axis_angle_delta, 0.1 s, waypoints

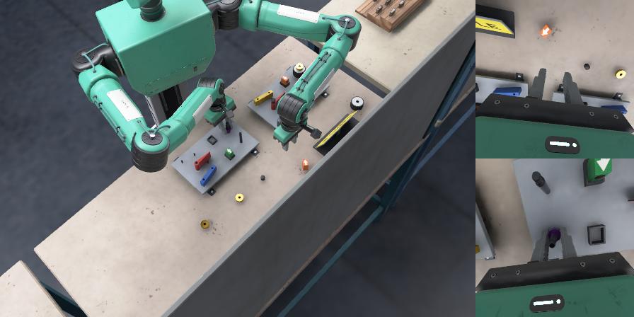R 319 92 906, 24 9 -97, 28 -96 -1, 21. L 538 221 1006, 0 0 -100, 27 -96 0, 30. Camera 1210 -256 2420, -44 19 -88, 48 87 -6

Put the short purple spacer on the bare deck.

right position: -0.1 -0.3 -0.3; rotation: -0.06 -0.93 -0.36 0.8; gripper: 1.7
left position: 0.0 0.0 0.0
